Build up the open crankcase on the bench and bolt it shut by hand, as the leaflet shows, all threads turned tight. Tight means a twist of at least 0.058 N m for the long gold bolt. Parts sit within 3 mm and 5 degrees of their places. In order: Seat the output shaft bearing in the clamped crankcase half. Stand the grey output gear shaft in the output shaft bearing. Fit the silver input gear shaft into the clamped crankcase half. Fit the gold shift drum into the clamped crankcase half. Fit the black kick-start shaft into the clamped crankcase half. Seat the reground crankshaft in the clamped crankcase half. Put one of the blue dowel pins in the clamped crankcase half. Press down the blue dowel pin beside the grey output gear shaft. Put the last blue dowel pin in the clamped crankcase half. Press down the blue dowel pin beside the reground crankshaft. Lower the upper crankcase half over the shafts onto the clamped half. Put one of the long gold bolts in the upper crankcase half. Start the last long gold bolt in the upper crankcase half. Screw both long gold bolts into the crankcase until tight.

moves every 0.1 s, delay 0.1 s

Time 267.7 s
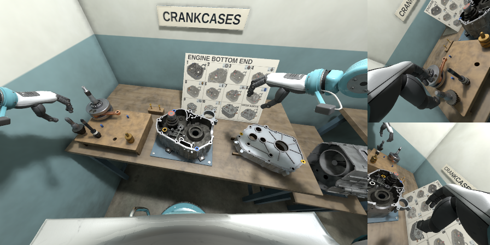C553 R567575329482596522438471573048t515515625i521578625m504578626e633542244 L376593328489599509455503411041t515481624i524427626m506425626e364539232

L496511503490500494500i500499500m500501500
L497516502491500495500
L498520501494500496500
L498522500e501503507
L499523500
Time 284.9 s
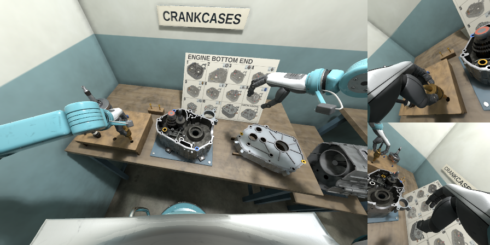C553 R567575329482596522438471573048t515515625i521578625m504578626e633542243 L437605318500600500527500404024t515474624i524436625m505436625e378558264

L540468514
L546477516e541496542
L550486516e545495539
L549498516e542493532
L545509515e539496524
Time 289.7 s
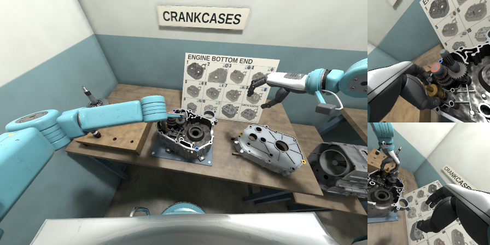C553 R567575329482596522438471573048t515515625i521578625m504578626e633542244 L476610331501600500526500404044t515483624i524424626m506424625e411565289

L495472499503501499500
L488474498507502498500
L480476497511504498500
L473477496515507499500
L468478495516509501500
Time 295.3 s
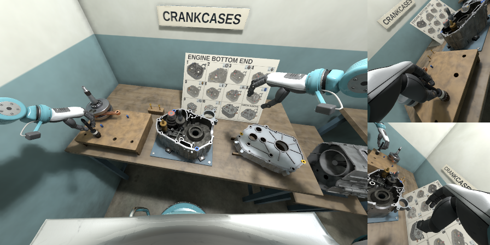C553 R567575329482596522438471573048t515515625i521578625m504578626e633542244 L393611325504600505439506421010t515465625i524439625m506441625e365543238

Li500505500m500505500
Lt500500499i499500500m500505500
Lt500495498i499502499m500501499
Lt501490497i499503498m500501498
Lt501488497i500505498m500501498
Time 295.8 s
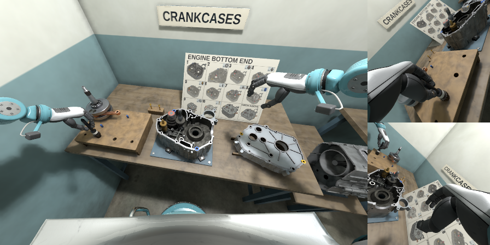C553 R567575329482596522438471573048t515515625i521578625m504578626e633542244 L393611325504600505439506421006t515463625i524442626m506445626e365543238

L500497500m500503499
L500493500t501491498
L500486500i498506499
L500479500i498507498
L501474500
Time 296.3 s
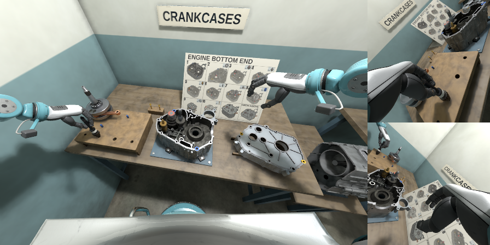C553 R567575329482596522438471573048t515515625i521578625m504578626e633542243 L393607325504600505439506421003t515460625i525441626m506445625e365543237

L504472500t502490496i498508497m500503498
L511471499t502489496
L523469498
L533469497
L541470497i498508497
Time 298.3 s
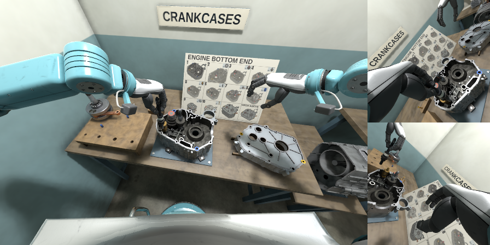C553 R567575329482596522438471573048t515515625i521578625m504578626e633542244 L477577319504600505439506421002t515461624i524441626m507446624e389541282

L541522497
L530524498
L518525498t503489496i498509497m500502499
L508522499
L502518499
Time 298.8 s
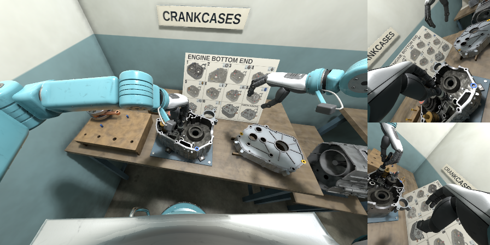C553 R567575329482596522438471573048t515515625i521578625m504578626e633542244 L496589317504600505439506421002t515461624i524441626m507446624e406547292

L500512500
L499506500
L500503500
hold
hold
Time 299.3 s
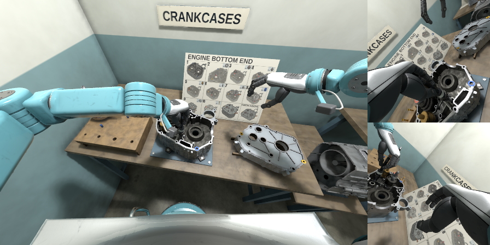C553 R567575329482596522438471573048t515515625i521578625m504578626e633542243 L496594317504600505439506421002t515461624i524441626m507446624e406551291

hold
hold
Lm500501500
hold
hold
L498502499
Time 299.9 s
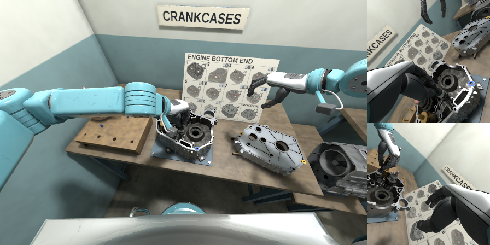C553 R567575329482596522438471573048t515515625i521578625m504578626e633542243 L496594317504600505439506421002t515460624i524441626m507445625e406551291

L497504498500500499500
L498505498
L500505499
L501507500
L500509500
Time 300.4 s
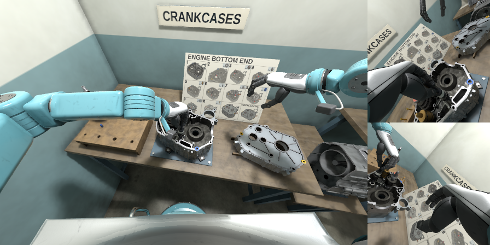C553 R567575329482596522438471573048t515515625i521578625m504578626e633542243 L496596316505600505439507421002t515460624i524441626m507445625e405553290

L500513500e499504498
L500516500
L500515500
L500513500
L500508500
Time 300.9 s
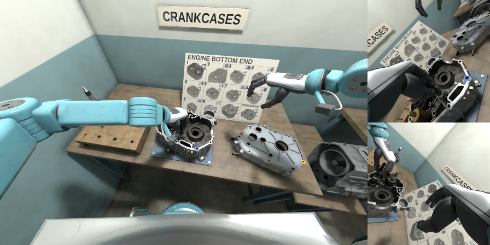C553 R567575329482596522438471573048t515515625i521578625m504578626e633542244 L496604317505600505439507421002t515460624i524441626m507445625e405556289

L500504500
hold
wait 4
Lt502495499i499505499m500501500
Lt500499500i500501500m500501500
Lt500501500i500499500m500499500
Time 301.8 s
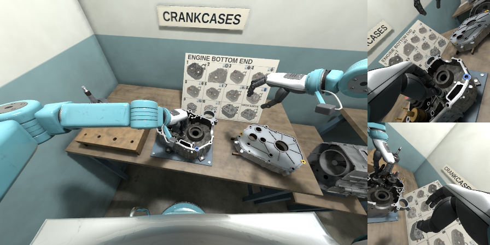C553 R567575329482596522438471573048t515515625i521578625m504578626e633542244 L496605317505600505439507421003t515461624i525441626m507446625e405558289

L500501500t500501500i500498500m500498500
Lt500502500i500498500m500497500
Lt500503499i500497499m500496500
Lt500509499i499492499m500490500
Lt500514499i499488499m500486500
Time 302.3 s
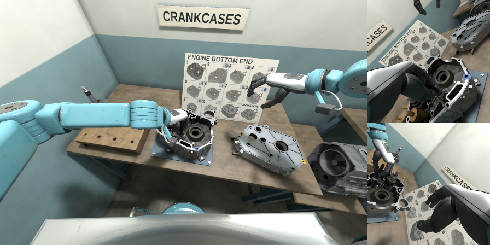C553 R567575329482596522438471573048t515515625i521578625m504578626e633542244 L496605317505600505439507421008t515464625i525438626m507443625e405558289

Lt500518500i499485500m500483500
Lt500519500i500483500m500482500
Lt500519500i500483500m500482500
Lt500518500i500482500m500482500
Lt500518500i500483500m500482500
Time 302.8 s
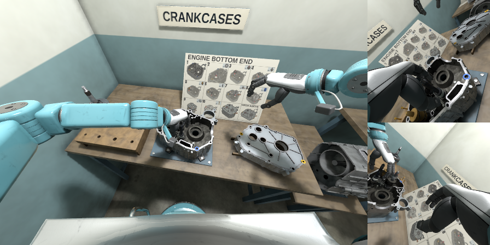C553 R567575329482596522438471573048t515515625i521578625m504578626e633542244 L496605317505600505439507421055t515487624i524416625m507418625e405558289

Lt500518499i500487499m500482500
Lt500514499i500491499m500487500
Li500495499
hold
hold
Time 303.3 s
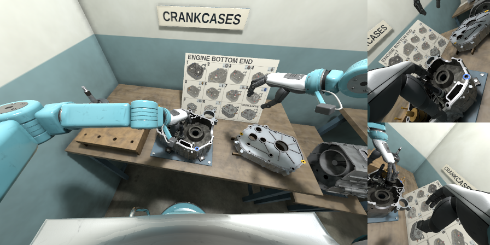C553 R567575329482596522438471573048t515515625i521578625m504578626e633542244 L496605317505600505439507421096t515512623i524395624m507394625e405558289

L500495500
L500486500
L500478500
L500473499
L500470500
L499470500e499480504
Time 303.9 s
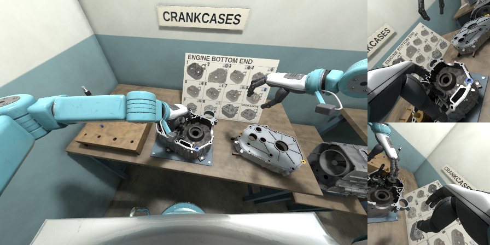C553 R567575329482596522438471573048t515515625i521578625m504578626e633542244 L496597317505600505439507421096t515512623i524395624m507394625e405554290

L495472502498500497500e492482499
L489474505495499492500
L484478507492497488500
L482482508491496485500
L482486508491496484500
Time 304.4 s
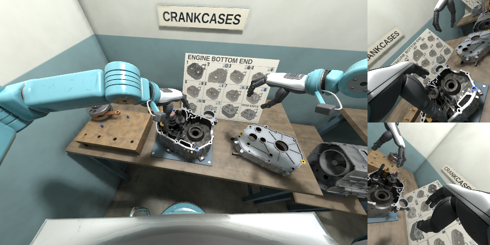C553 R567575329481596522438471573048t515515625i521578625m504578626e633542244 L492583318515599499442508419096t515512623i524395624m507394625e399547288

L482488508491495484500
L482490507491494484500
L482491507492494484500
L482492507492494484500
L482493506492493484500
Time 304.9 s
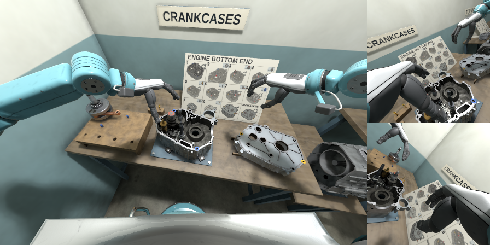C553 R567575329481596522438471573048t515515625i521578625m504578626e633542244 L484576322543589486452510413096t515512623i524395624m507394625e386549277

L483494506493493484500
L483495506493493485500
L482495507492492485500
L482495506492492485500
L481496506492492485500
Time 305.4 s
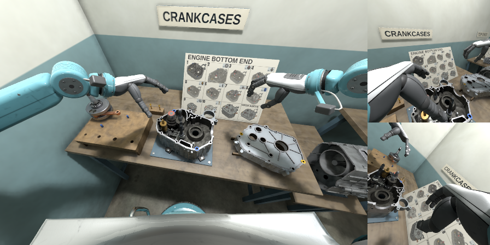C553 R567575329481596522438471573048t515515625i521578625m504578626e633542244 L476572325569571482467509406096t515512623i524395624m507394625e378552266

L481496506492492485500
L481497507492491485500
L480497507493490485500
L479497507493490486500
L478498506492490486500
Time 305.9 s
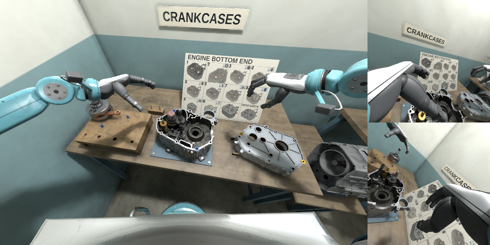C553 R567575329481596522438471573048t515515625i521578625m504578626e633542244 L466569328587547487484502401096t515512623i524395624m507394625e372554256

L477498507492489486500
L476498508493489487500
L475498508493489488500
L474498508493488488500
L471499510494486488500
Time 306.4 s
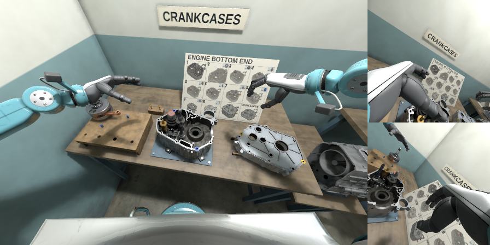C553 R567575329482596522438471573048t515515625i521578625m504578626e633542244 L454567333597523500502490401096t515512623i524395624m507394625e369554247

L468499511495485489500
L464500512496485490500
L460501514497484492500
L456503516499483494500
L452504518503483497500
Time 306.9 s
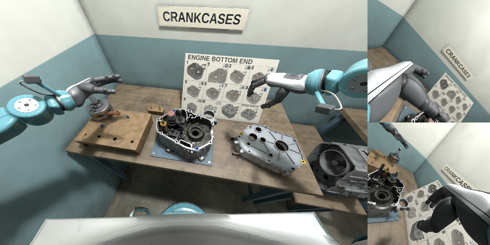C553 R567575329481596522438471573048t515515625i521578625m504578626e633542244 L436566340597505525526479406096t515512623i524395624m507394625e367553239

L452507520507484500500
L452509521510485502500
L452512521512487505500
L453515520514489507500
L456521520515492508500
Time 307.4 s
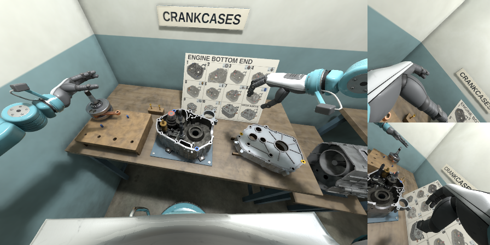C553 R567575329482596522438471573048t515515625i521578625m504578626e633542244 L410569352586500551551491414096t515512623i524395624m507394625e370567235

L458528520515494509500e546556525
L465534518513497509500e543539533
L474540514511499508500e535522535
L485538509507500506500e525509530
L493529504503500504500
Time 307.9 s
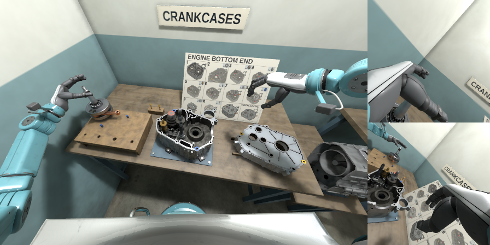C553 R567575329482596522438471573048t515515625i521578625m504578626e633542243 L390584361582499558557520420096t515512623i524395624m507394625e391591248

L498517502
hold
hold
hold
hold
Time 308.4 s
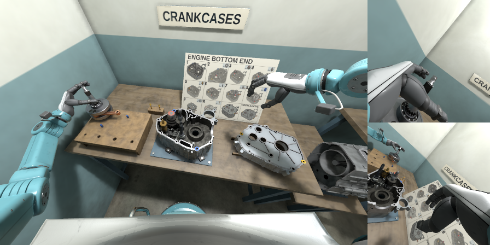C553 R567575329482596522438471573048t515515625i521578625m504578626e633542244 L388593363582500558556524421096t515512623i524395624m507394625e395592254

hold
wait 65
L505506504
L511512508
L516512510
L517508510
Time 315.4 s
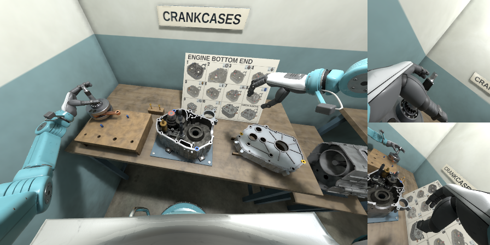C553 R567575329482596522438471573048t515515625i521578625m504578626e633542244 L390595364582500558556524421096t515512623i524395624m507394625e397592255

L515505508
L513503506
L508501503
L504500501
hold
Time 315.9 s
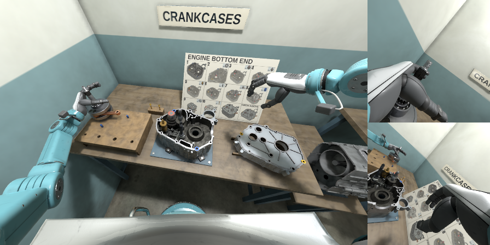C553 R567575329482596522438471573048t515515625i521578625m504578626e633542244 L398598368582500558556524421096t515512623i524395624m507394625e401594258

L501500500
hold
hold
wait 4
Lt505497501i500497499m500499500
Lt532478502i501487494m499492499
